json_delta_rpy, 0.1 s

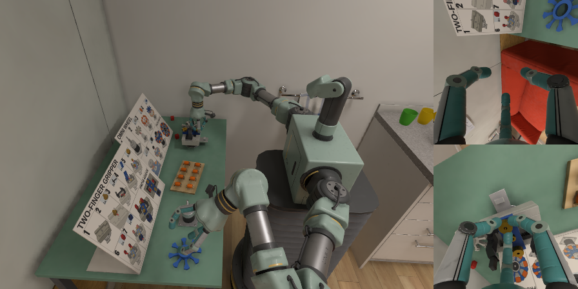R 511 -431 906, -1 1 -100, 78 62 0, 18, tips 0 -17 146, 15 4 146, -13 13 146. L 458 342 1100, 68 20 -70, -55 -50 -67, 59, tips 0 38 146, 32 -19 147, -32 -19 147. Base. Camera 360 703 1711, 3 -78 -62, -100 -6 3

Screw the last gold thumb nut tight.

{"right": {"thumb": {"thumb_x": 0.0, "thumb_y": -4.2, "thumb_z": 1.2}, "index": {"index_x": 4.9, "index_y": 1.4, "index_z": 1.7}, "middle": {"middle_x": -3.9, "middle_y": 4.3, "middle_z": 1.6}}}
